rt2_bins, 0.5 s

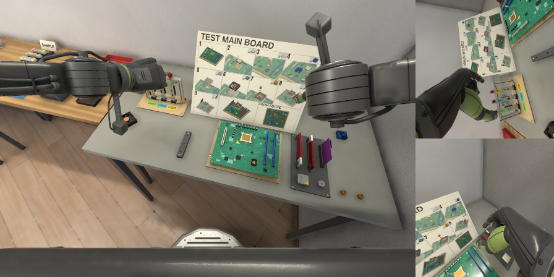R 420 -245 273, 56 9 -82, 24 -97 5, 19, tips 15 23 125, 15 70 125, 6 44 74, -10 40 66, -21 39 60. L 524 162 220, 67 23 -70, -33 94 0, 55, tips 15 1 124, 15 -95 126, 6 -44 74, -10 -40 66, -21 -39 60. Base. Head 0 56. Camera 94 0 584, 56 0 -83, 0 -100 0

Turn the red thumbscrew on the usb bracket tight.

1 128 128 128 128 128 128 205 128 128 128 128 128 128 128 128 128 128 128 128 128 128 128 128 128 128 128 128 128 108 128 128 128 128 128 128 128 128 128 128 128 128 128 128 128 128 128 128 128 128
